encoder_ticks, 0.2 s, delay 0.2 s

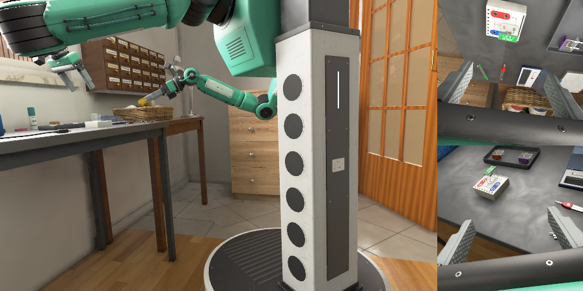R joints 41 -5 -60 95 -141 51 -4, 528 298 867, 23 88 -42, 97 -25 0, 92. L joints -11 71 28 100 99 -85 -47, 520 547 917, 33 -42 -84, 78 63 -1, 92. Torso joints 549. Camera -562 540 806, 88 -46 -15, -47 -88 -5
2511,1988,1364,3125,442,2634,1998,92,1922,2854,2366,3189,3170,1077,1512,92,549

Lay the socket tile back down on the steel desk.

done
